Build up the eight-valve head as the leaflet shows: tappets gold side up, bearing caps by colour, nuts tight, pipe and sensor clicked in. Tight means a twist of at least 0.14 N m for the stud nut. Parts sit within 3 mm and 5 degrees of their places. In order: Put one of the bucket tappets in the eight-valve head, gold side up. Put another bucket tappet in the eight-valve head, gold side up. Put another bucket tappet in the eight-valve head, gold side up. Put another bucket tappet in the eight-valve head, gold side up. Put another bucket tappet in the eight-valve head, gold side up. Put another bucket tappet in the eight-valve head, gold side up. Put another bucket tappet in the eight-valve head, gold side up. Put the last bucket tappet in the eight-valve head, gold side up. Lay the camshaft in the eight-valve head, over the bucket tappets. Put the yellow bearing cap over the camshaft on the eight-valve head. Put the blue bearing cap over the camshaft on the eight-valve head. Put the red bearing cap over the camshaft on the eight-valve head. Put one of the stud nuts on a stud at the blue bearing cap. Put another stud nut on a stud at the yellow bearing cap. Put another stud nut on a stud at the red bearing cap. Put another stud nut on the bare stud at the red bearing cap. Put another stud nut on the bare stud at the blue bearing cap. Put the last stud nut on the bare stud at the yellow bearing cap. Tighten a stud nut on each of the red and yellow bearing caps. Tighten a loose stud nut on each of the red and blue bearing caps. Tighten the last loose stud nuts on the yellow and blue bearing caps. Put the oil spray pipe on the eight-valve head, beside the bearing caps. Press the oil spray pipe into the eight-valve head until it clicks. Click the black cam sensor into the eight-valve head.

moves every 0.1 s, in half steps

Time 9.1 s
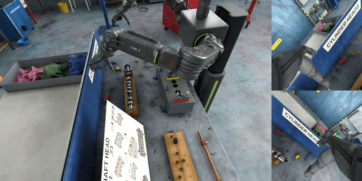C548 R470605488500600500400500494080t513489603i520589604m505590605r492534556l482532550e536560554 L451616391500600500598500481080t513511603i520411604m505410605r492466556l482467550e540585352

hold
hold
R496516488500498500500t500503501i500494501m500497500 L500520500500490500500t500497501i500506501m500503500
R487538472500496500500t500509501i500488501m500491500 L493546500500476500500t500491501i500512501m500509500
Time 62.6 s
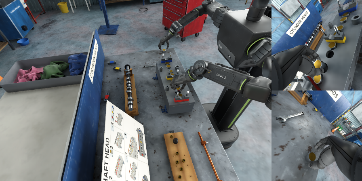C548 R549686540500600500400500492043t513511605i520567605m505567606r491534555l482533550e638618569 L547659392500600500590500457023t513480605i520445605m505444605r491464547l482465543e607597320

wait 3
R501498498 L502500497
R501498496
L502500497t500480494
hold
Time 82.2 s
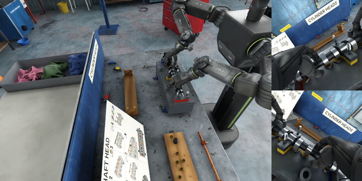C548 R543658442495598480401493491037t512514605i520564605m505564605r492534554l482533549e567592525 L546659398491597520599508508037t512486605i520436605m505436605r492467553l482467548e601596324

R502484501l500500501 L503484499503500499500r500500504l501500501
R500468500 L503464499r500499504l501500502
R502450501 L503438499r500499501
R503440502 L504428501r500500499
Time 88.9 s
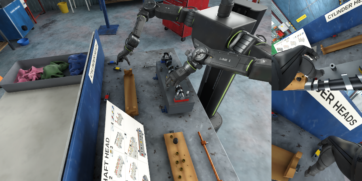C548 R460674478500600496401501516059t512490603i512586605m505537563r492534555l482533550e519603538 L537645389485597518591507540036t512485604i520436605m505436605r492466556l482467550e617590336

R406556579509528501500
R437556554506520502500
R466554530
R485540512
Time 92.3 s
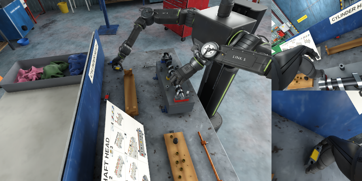C548 R448691488500600500407500536050t512497605i512583606m505537563r492534555l482533550e516612531 L541633380484597518591507540036t512485604i520436605m505436605r492466556l482467550e628591335

R502506501t500505500i500498500 L513462473
R502504501t500507501i500496501 L507480486
Rt501522501i501482502m500500498r500500498l500500498
Rt502536498i502467500m500500497l501500498
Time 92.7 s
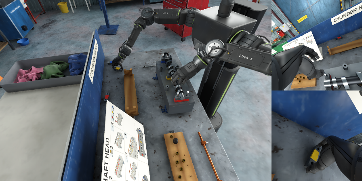C548 R448691488499600500407500536048t512498604i512581606m505537562r492534555l482533550e516612531 L542630377485597518591507540036t512485604i520436605m505436605r492466556l482467550e632592335

Rt502540497i502464499r500500497
R502504501501500498500i502465499m500500497l501501498
Rt503541496r500500498
Ri502466499m500500497r500500498l500500498
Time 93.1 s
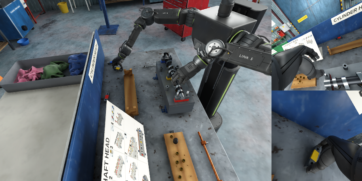C548 R448691488499600500407499536048t512498605i512579606m505537558r492534551l482534546e515612530 L542630377485597518591507540036t512485604i520436605m505436605r492466556l482467550e632592335

R502502501t503540497i502466499r500500498l500500498
R502494501
R503476499t503540496m500500498r500500498l500500498
R504452493
R510420471500496500500
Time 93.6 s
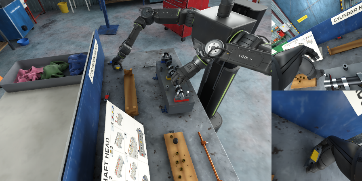C548 R448688488500600500407500536047t513498605i512579606m505537555r492534549l482533544e516611531 L541630377485597518591507540036t512485604i520436605m505436605r492466556l482467550e632592335

R518396445500492500500m500500498r500501498l500501499
R522382423500490500500e495448475
R525378409500488500500e494442462
R528382394500486500500m500501499r500501499l500501499e493444450
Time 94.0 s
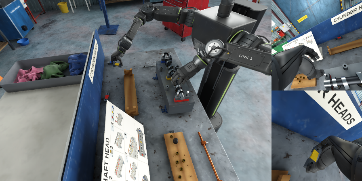C548 R451671477500600500405500531047t513498605i512579606m505537553r492535547l482534543e516603529 L542630378485597518591507540036t512485604i520436605m505436605r492466556l482467550e632592335

R533392382500484500500e492448437
R541414371500484500500e492446418
R547434361500484500500e493450402
R556460355500484500500e497458392
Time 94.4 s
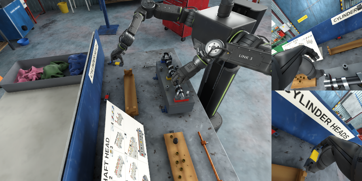C548 R455657460500600500403500524048t513498605i512579606m505538553r492535547l482535542e514594518 L542630377485597518591507540036t512485604i520436605m505436605r492466556l482467550e632592335

R568476355500484500500e504462390
R591486375498486499500e509462407
R616490402498486499500e518450430
R639488444498486499500e523440465
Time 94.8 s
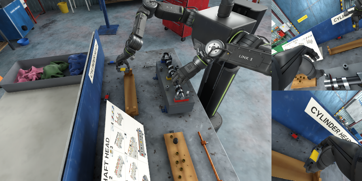C548 R469653436500600500401500515048t513498605i512579606m505538553r492535547l482535542e516587502 L542630377485597518591507540036t512485604i520436605m505436605r492466556l482467550e632592335

R653488480500488500500e531426482
R661486504500490500500e538418494
R664486518500490500500e546414492
R664484521501490498500e551418488
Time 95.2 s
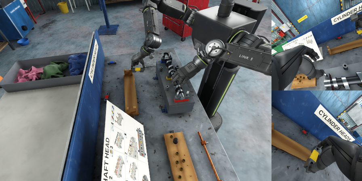C548 R494651433499600499400499508048t513498605i512579606m505538553r492535547l482535542e521574500 L542630377485597518591507540036t512485604i520436605m505436605r492466556l482467550e632592335

R665480516501490498500e560418475
R661472500502490497500t501540496r500501500e569418457
R656464482501488498500e578420444
R648456459501486498500e575436435
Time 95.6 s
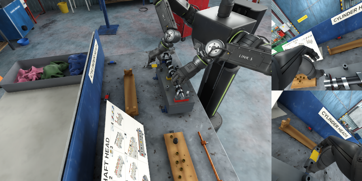C548 R520647433499600500400499502048t512498605i512579606m505538553r492536547l482535542e532561494 L542630377485597518591507540036t512485604i520436605m505436605r492466556l482467550e632592335

R637450442501484498500e571450434
R619452437499486497500e576456437
R598460443499488497500e571464444
R569484457499490497500
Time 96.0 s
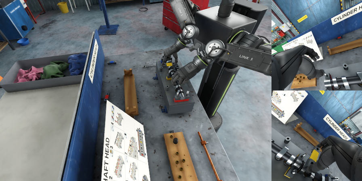C548 R540639423499600500400499495048t511498605i512579606m505538553r492536547l482535542e545552484 L542630377485597518591507540036t512485604i520436605m505436605r492466556l482467550e632592335

R544506474e514504464
R521516487e495514475
R508518496
hold
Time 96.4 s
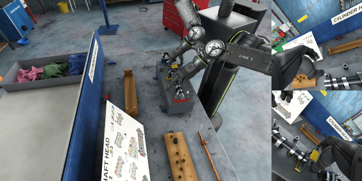C548 R545641420500600500400500492048t511498605i512579606m505538553r492536547l482535542e546553479 L542630377485597518591507540036t512485604i520436605m505436605r492466556l482467550e632592335

hold
hold
Rt503540496i502467499
hold
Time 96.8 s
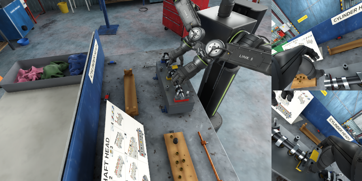C548 R545642420500600500400500492048t512498605i512579606m505538553r492536547l482535542e546553479 L542630377485597518591507540036t512485604i520436605m505436605r492466556l482467550e632592335

hold
hold
R502498504
R501500506
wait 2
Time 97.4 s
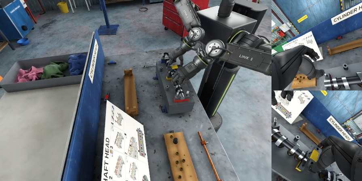C548 R545642420500600500400500492048t512498605i512579606m505538553r492536547l482535542e546553479 L542630377485597518591507540036t512485604i520436605m505436605r492466556l482467550e632592335

hold
R498498503501500503500e497504498
R498498503501502506500e493508496
R498502503e487514494
R499506504e483518493
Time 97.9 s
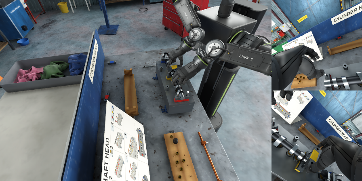C548 R545642420498600500400498492048t512498605i512579606m505538553r492536547l482535542e545554478 L542630377485597518591507540036t512485604i520436605m505436605r492466556l482467550e632592335

R501510503499500502500t504540496i502467499e483516493
R501512503
hold
hold
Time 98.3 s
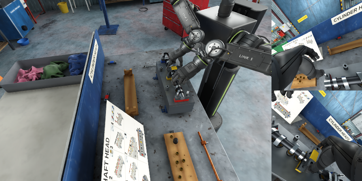C548 R545644420497600500400497492048t513498605i512579606m505538553r492536547l482535542e543556477 L542630377485597518591507540036t512485604i520436605m505436605r492466556l482467550e632592335

hold
hold
R501514503e486518493
R501528503e471536486
R501540503e459550482
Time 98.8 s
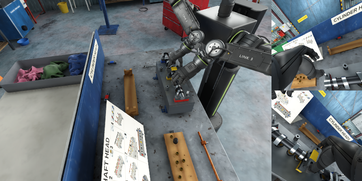C548 R545646420497600500400497492048t513498605i512579606m505538553r492536547l482535542e541559476 L542630377485597518591507540036t512485604i520436605m505436605r492466556l482467550e632592335

R501542503t501531499i501476501e457554481
R501530503t500510501i500492501e470542487
Rt500499500i500501500e483524493
R502502504i500502499
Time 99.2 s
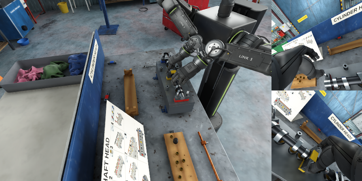C548 R544651420497600500400497492050t513496604i512579607m505538553r492536547l482535542e536565474 L542630377485597518591507540036t512485604i520436605m505436605r492466556l482467550e632592335

R502492504t500500501i500503499
R502472504i500503499e519472511
R498450503e542444521
R483434508t500498500i500504499e555428537
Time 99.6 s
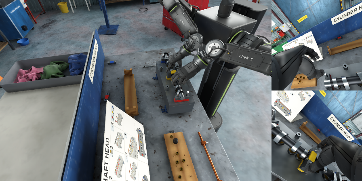C548 R544648420497600500400497492051t513495605i512579607m505538553r492536547l482535542e538562476 L542630377485597518591507540036t512485604i520436605m505436605r492466556l482467550e632592335

R462434513500502500500t500496499i500507498m500499504r500500501l500499501e549434549
R424460524t500496499i501508498m500500505r500498505l500498504e515462556
R390492532500504500500t500497499i501507498m500500505r500499504l500499503e479494556
R363522543i501506498m500500505r500498506l501499505
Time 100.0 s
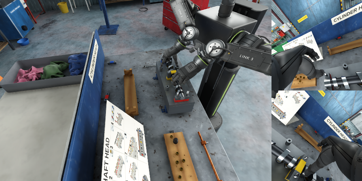C548 R534641423497600500400497493058t513490604i513585605m505537557r492535551l481533545e542554484 L542630377485597518591507540036t512485604i520436605m505436605r492466556l482467550e632592335

R352538553500504500500m500499504e422552570
R351544569500504500500i500503499m500499503r500499504l501499503e418560583
R357548585500506500500m500500502e429560588
R368548604l500500501e435566608
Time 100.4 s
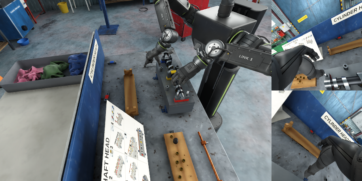C548 R510647432499600500400499496059t513490603i513587604m505536562r492534555l482532549e530562497 L542630377485597518591507540036t512485604i520436605m505436605r492466556l482467550e632592335

R381548617499506502500e442578627
R390548629e450590643
R397548636500504500500e465600650
R399550640500506500500e480606648
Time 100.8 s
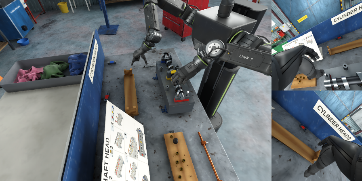C548 R491654451499600499400499498060t513490603i513588604m505537562r492534556l482533550e522575519 L542630377485597518591507540036t512485604i520436605m505436605r492466556l482467550e632592335

R401550638e495614641
R399550637502506501500e508614628
R397550633502506501500e518608610
R392552632502506501500e522594587
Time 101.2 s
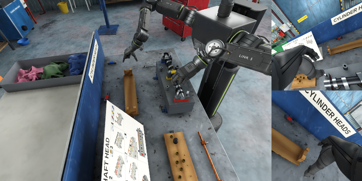C548 R475662472499600500400499500060t513490603i513588604m505537562r492534556l482533550e522593540 L542630377485597518591507540036t512485604i520436605m505436605r492466556l482467550e632592335

R390552629502506501500
R388550625502506501500
R384548620499506502500
R378548614499506502500
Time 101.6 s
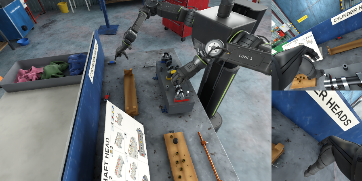C548 R457671492500600500400500504060t513490603i513588604m505537562r492534556l482533550e525603548 L542630378485597518591507540036t512485604i520436605m505436605r492466556l482467550e632592335

R377548608499506502500
R388546596
R405546578499504502500
R435548550
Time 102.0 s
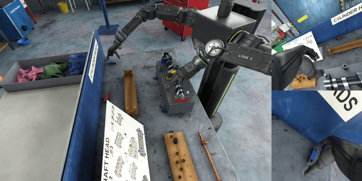C548 R438680509501600500400501506060t513490603i513588604m505537562r492534556l482533550e522609545 L542630378485597518591507540036t512485604i520436605m505436605r492466556l482467550e632592335

R463548526
R484536509
hold
hold
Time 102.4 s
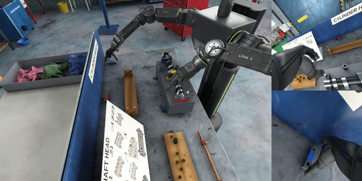C548 R433686513501600500400501507060t513489603i513588604m505537562r492534556l482533550e520613541 L542630378485597518591507540036t512485604i520436605m505436605r492466556l482467550e632592335

hold
hold
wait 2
R502498497
hold
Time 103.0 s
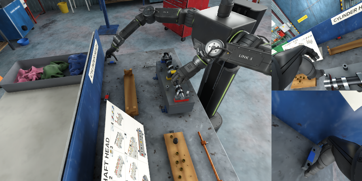C548 R433686512500600500400500507060t513489603i513588604m505537562r492534556l482533550e520613541 L542630378485597518591507540036t512485604i520436605m505436605r492466556l482467550e632592335

R502498497
hold
hold
hold
hold
hold
R503498499
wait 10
R504504501502494501500
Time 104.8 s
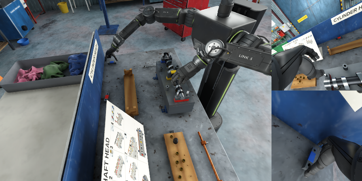C548 R433686512500600500400500507060t513489603i513588604m505537562r492534556l482533550e520613541 L542630378485597518591507540036t512485604i520436605m505436605r492466556l482467550e632592335

R507510500502488501500
R507520500502488501500
R504528501500490500500t500507501i500497501
R504524501t500509501i500495501
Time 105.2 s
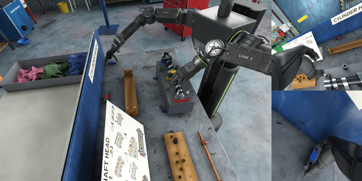C548 R434689512500600500400500501058t513491604i513588604m505537562r492534556l482533550e520614541 L542630378485597518591507540036t512485604i520436605m505436605r492466556l482467550e632592335

R502514501t500508501i500495501
R503506499t500506500i500496500
R503504499t500508501i500497501
Rt500523501i500483502m500500498r500500498l500500499
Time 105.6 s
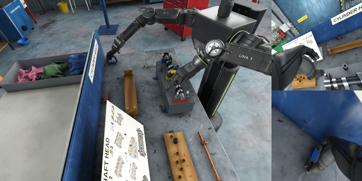C548 R434691512500600500400500500049t513497604i513582606m505537562r492534556l482533550e520616540 L542630377485597518591507540036t512485604i520436605m505436605r492466556l482467550e632592335

Rt501536498i501468501m500500497l500500498
Rt502539496i502462499r500500497l501500498
Rt503538495i502462498m500500497l501500498
Rr500500498l501501498
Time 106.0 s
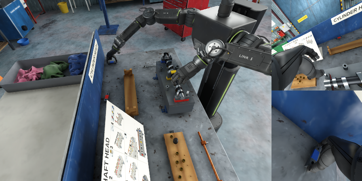C548 R434691512500600500400500500046t512500605i512581606m505537559r492534553l482533548e520616540 L542630377485597518591507540036t512485604i520436605m505436605r492466556l482467550e632592335

Rt504539495m500500497r500500498l500500498
R502496501t503539495i503464498r500500498l500500498
R503486502
R502478501m500500498r500500498l500500498
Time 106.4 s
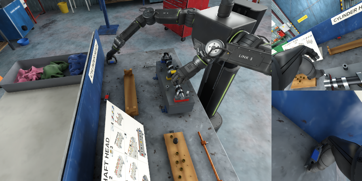C548 R434691512500600500400500500046t512499605i513580606m505537556r492533551l483533545e520615540 L542630377485597518591507540036t512485604i520436605m505436605r492466556l482467550e632592335

R503470499
R503472499
Rm500501498r499501498l500501499
hold
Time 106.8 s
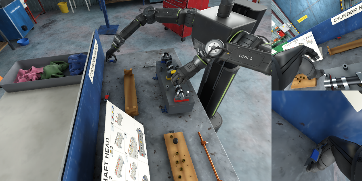C548 R434687512500600500400500500046t512499605i513580606m505537554r492534549l482533544e520614542 L542630378485597518591507540036t512485604i520436605m505436605r492466556l482467550e632592335

hold
hold
hold
R504496501 B499501499
B496507493
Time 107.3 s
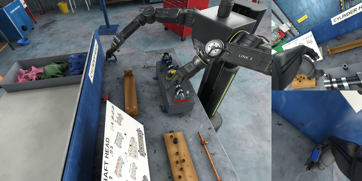C548 R434687512500600500400500500047t512499605i513580606m505538553r491534548l482534543e521614542 L542630378485597518591507540036t512485604i520436605m505436605r492466556l482467550e632592335

B489517483
B482529471
R509490494501498503500 B476539460
B473546453
